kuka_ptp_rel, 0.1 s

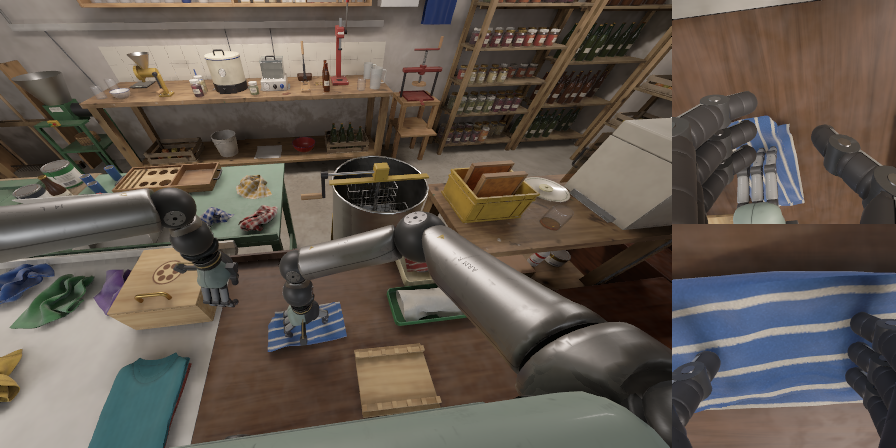R joints 71 0 -110 82 -68 -17 78, 411 57 22, 1 0 -100, -8 100 0, 95, tips 0 -58 145, 23 55 147, 0 55 147, -23 55 147. L joints 97 49 -113 113 -73 -2 -38, 466 257 186, -1 0 -100, 98 -18 -1, 40, tips 0 30 145, 23 -28 147, 0 -28 147, -23 -28 147. Torso joints 851. Base. Camera 135 -7 778, 68 -8 -73, -11 -99 0

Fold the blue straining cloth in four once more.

R: PTP_REL {A1 -0.11, A2 -0.04, A3 -0.08, A4 -0.18, A5 0.13, A6 -0.03, A7 -0.13}
R: GRIP(95.7)
